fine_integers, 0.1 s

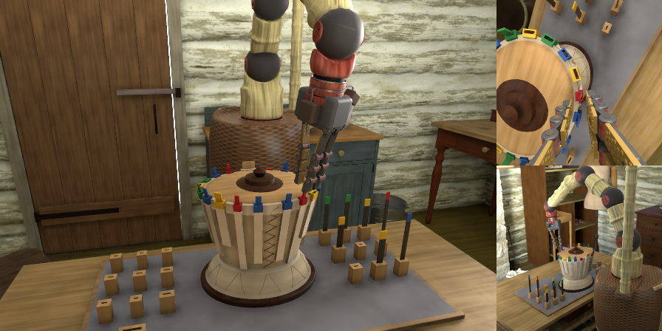R 620 -232 307, -17 -5 -98, 97 19 -18, 21. Base. Camera 1141 -642 551, -84 44 -32, 47 88 0
62019,-23247,30709,-19269,-23353,2236,2078,0,0,0

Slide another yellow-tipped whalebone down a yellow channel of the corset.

61771,-22103,32192,-19641,-23165,2147,2200,-6,-9,0
